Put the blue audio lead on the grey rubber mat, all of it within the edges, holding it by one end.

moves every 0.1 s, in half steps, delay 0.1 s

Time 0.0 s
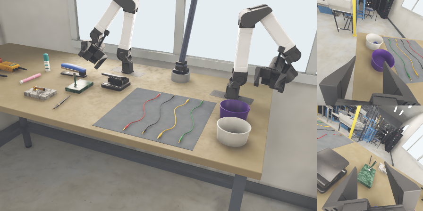C527 R421615597486513402423436502075 L609614519450540423416498554075

hold
L496500497499508494500
L491500491498524486500
L482502484494544472500
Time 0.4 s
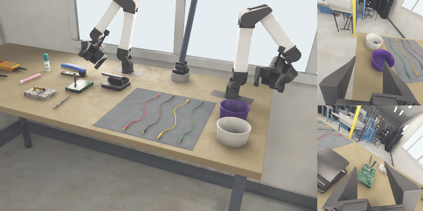C527 R421615597486513402423436502075 L609614518450540424416499555075

L472504478488564459495
L464508475483580449500
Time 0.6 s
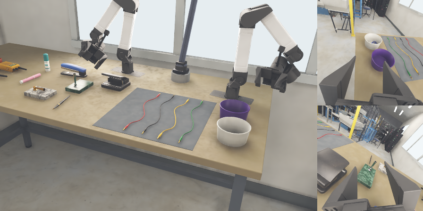C527 R421615597486513402423436502075 L608614517444542429423504563070

L461510472477590442495
L461514472472594440500
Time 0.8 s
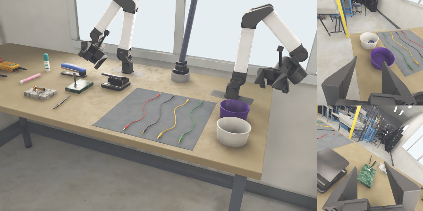C527 R421615597486513402423436502075 L605613514436547439438515577065

L462516471466594441494
L462518471461596441500
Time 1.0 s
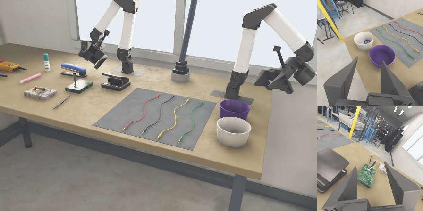C527 R421615597486513402423436502075 L602613510430553452461528587059

L466518470458596442494
L468520469454598444500
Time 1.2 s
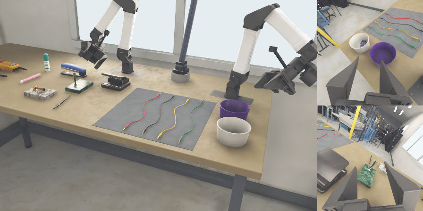C527 R421615597486513402423436502075 L599614507428559463487540591053

L470520468451598448495
L467522467450598449500
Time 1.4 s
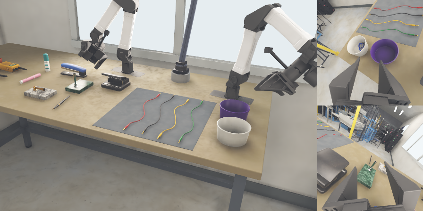C527 R421615597486513402423436502075 L596614504428565474514550586048

L469522466449598451493
L470522463448600454500
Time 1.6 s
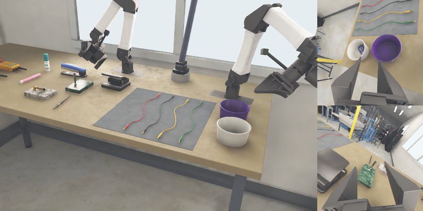C527 R421615597486513402423436502075 L593615500431570482539556573041

L473526462448600456494
L476528458448602456500
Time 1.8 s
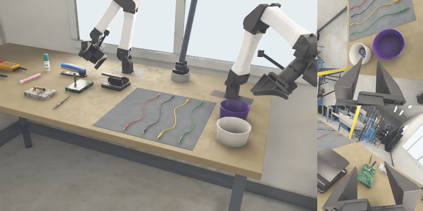C527 R421615597486513402423436502075 L589615497436576489561559554035

L478528457449602457492
L479528455447602458500
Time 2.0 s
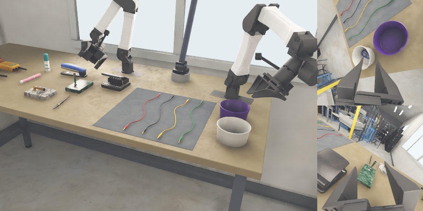C527 R421615597486513402423436502075 L586616493442581495577557530027

L478528453444602460496
L476530449442602461500
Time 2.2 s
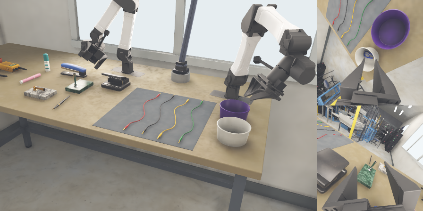C527 R421615597486513402423436502075 L582617490449586498586551503023

L478532444440602462500
L478534438438602461500
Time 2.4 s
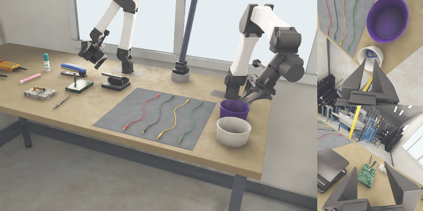C527 R421615597486513402423436502075 L579618487456590498588542476023

L479536431436602462500
L479536426436598462500
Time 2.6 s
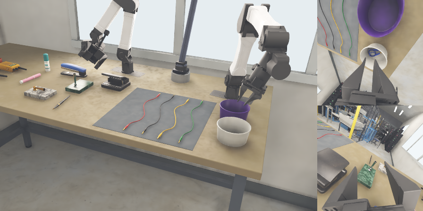C527 R421615597486513402423436502075 L575620484463593496582530451023

L481536425437590465500
L486532432444576469500
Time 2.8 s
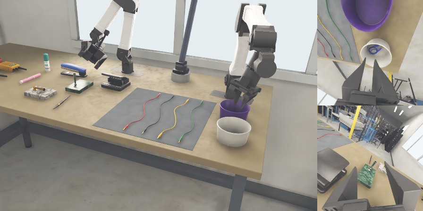C527 R421615597486513402423436502075 L572623481470595492570516431023

L492524440453560475500
L497514451465540481500
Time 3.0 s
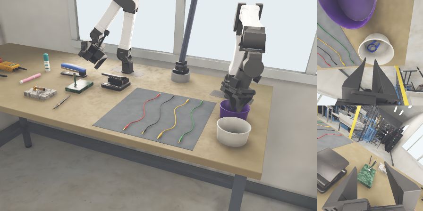C527 R421615597486513402423436502075 L570626478475596486557503418023

L501504460474524488500
L503500472
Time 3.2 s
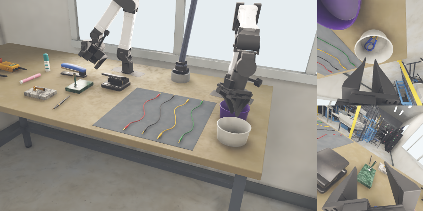C527 R421615597486513402423436502075 L570627476477596481549495413023

hold
hold
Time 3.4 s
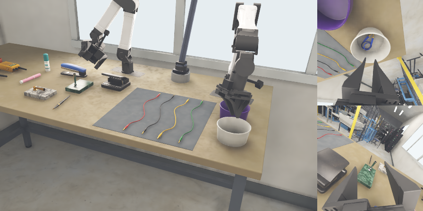C527 R421615597486513402423436502075 L570627474478595479547491412023

hold
hold
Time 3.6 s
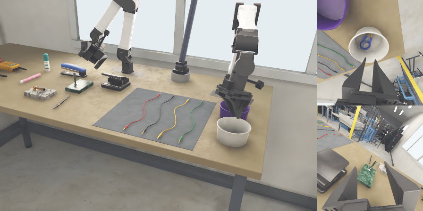C527 R421615597486513402423436502075 L570627474479595478546490412023

hold
L507520497499502498496
L513544499502502499500
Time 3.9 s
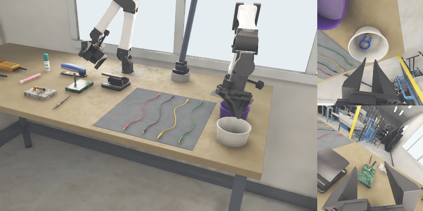C527 R421615597486513402423436502075 L570627473479595478546490412023

L513568500504502498500
L512582497504504500500
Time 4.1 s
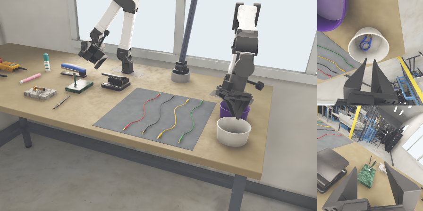C527 R421615597486513402423436502075 L571630475479596479546491412019

L505580491
L500572487
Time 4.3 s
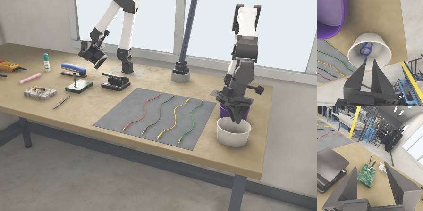C527 R421615597486513402423436502075 L572637476480596483546494411019

L497558484
L496546482
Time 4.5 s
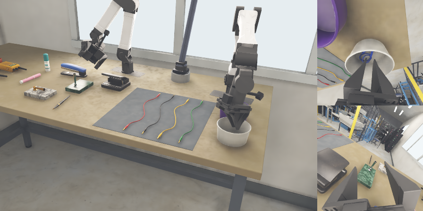C527 R421615597486513402423436502075 L573642476480597484545494411019

L496536482
L496528482
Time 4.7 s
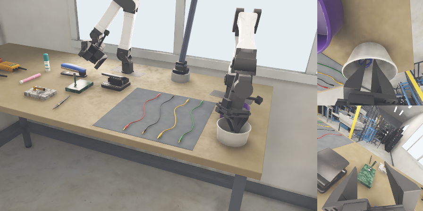C527 R421615597486513402423436502075 L573646476480597483545494411019

L496520486
hold
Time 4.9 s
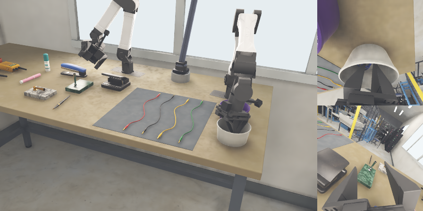C527 R421615597486513402423436502075 L573647475480596482545493411019

hold
L497504493496500502481
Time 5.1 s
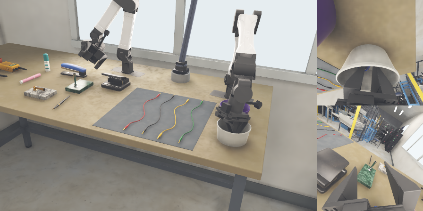C527 R421615597486513402423436502075 L573648475480596482545492411019

hold
hold
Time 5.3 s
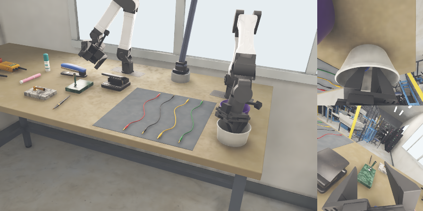C527 R421615597486513402423436502075 L573648474480596481545492411006

hold
hold
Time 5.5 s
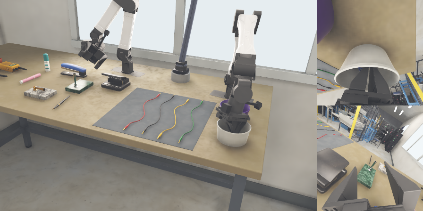C527 R421615597486513402423436502075 L573648474480596481545492411005

hold
L497478495500500500500
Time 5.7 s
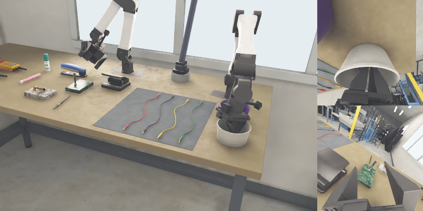C527 R421615597486513402423436502075 L573648474480596481545492411005

L497450495
L497410495493500503500
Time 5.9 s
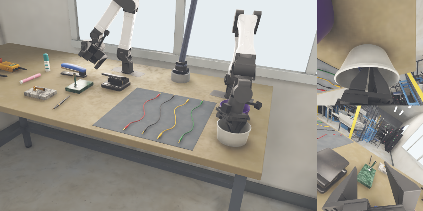C527 R421615597486513402423436502075 L572647474480596480545491411005

L502380504485500505500
L503368512474500506500
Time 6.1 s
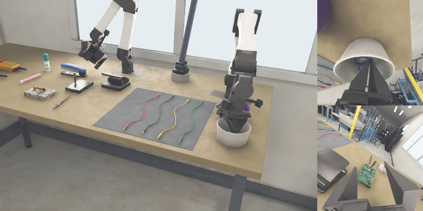C527 R421615597486513402423436502075 L572641471479595477545488411005

L501370513466502507500
L501390511464502508500
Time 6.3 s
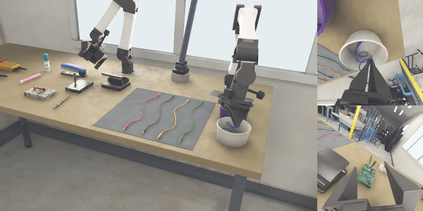C527 R421615597486513402423436502075 L572630472477592469545482413005

L501414506466502507500
L499446503474502506500
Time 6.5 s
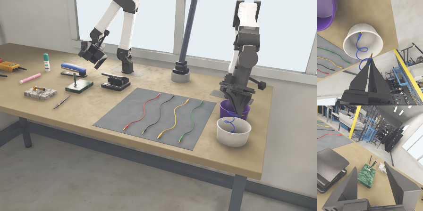C527 R421615597486513402423436502075 L572621473475588460546474415005

L498470496
hold
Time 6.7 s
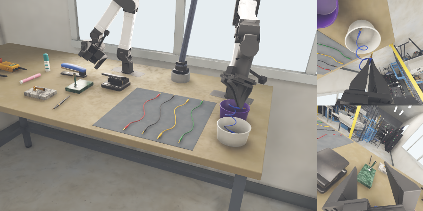C527 R421615597486513402423436502075 L573616474474586455546470416005

hold
hold
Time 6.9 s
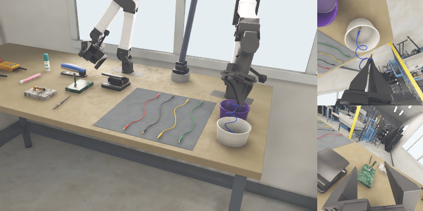C527 R421615597486513402423436502075 L573616474474585454546469417005

L497468495494492507500
L497436495492482511500
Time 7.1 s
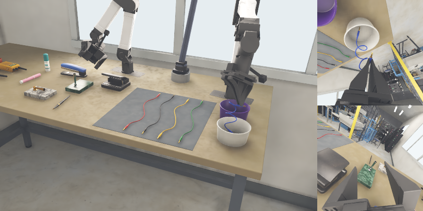C527 R421615597486513402423436502075 L573616474474585453546469417005

L498394492489468518500
L501368497490458527500
